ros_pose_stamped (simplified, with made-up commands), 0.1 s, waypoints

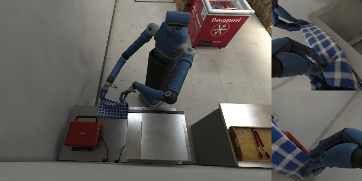R 899 -68 954, 75 47 -46, 37 27 89, 1, tips 15 28 145, 22 45 143, 5 43 143, -11 42 138. L 754 118 956, 74 62 -28, -64 76 -2, 0, tips 12 -38 144, 26 -46 143, 3 -50 146, -11 -44 138. Camera 1007 639 2267, -30 -37 -88, -77 64 0
right_pose: {position: {x: 0.8992, y: -0.0678, z: 0.9543}, orientation: {x: 0.404, y: 0.752, z: 0.451, w: 0.259}}
right_gripper: {position: 0.0015}
right_thumb: {thumb_x: 0.0155, thumb_y: 0.0275, thumb_z: 0.1450}
right_index: {index_x: 0.0223, index_y: 0.0448, index_z: 0.1426}
right_middle: {middle_x: 0.0047, middle_y: 0.0432, middle_z: 0.1433}
right_ring: {ring_x: -0.0105, ring_y: 0.0420, ring_z: 0.1378}
left_pose: {position: {x: 0.7542, y: 0.1178, z: 0.9563}, orientation: {x: -0.279, y: 0.748, z: 0.200, w: 0.568}}
left_gripper: {position: 0.0000}
left_thumb: {thumb_x: 0.0115, thumb_y: -0.0379, thumb_z: 0.1437}
left_index: {index_x: 0.0262, index_y: -0.0461, index_z: 0.1430}
left_middle: {middle_x: 0.0027, middle_y: -0.0499, middle_z: 0.1461}
left_ring: {ring_x: -0.0107, ring_y: -0.0438, ring_z: 0.1384}

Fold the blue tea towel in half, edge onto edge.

right_pose: {position: {x: 0.8863, y: -0.0786, z: 0.9272}, orientation: {x: 0.388, y: 0.734, z: 0.485, w: 0.275}}
right_gripper: {position: 0.0000}
right_thumb: {thumb_x: 0.0173, thumb_y: 0.0601, thumb_z: 0.1406}
right_index: {index_x: 0.0182, index_y: 0.0268, index_z: 0.1331}
right_middle: {middle_x: 0.0051, middle_y: 0.0331, middle_z: 0.1367}
right_ring: {ring_x: -0.0104, ring_y: 0.0430, ring_z: 0.1375}
left_pose: {position: {x: 0.7381, y: 0.1049, z: 0.9403}, orientation: {x: -0.258, y: 0.697, z: 0.213, w: 0.634}}
left_gripper: {position: 0.0005}
left_thumb: {thumb_x: 0.0178, thumb_y: -0.0704, thumb_z: 0.1364}
left_index: {index_x: 0.0193, index_y: -0.0301, index_z: 0.1337}
left_middle: {middle_x: 0.0050, middle_y: -0.0325, middle_z: 0.1364}
left_ring: {ring_x: -0.0104, ring_y: -0.0416, ring_z: 0.1372}
